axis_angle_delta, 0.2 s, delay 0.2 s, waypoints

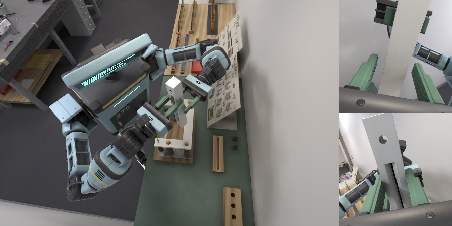R 437 39 593, 0 100 9, 100 0 0, 32. L 437 62 530, 0 -100 -9, -100 0 0, 55. Base. Camera 703 -197 1084, -42 32 -85, 72 69 -9

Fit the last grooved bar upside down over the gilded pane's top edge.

right position: 0.0 -0.1 0.1; rotation: -0.03 -0.99 0.16 0.2; gripper: 0.0
left position: -0.1 0.0 0.0; rotation: 0.90 0.18 0.40 0.5; gripper: 0.0
base: -0.1 0.0 0.0
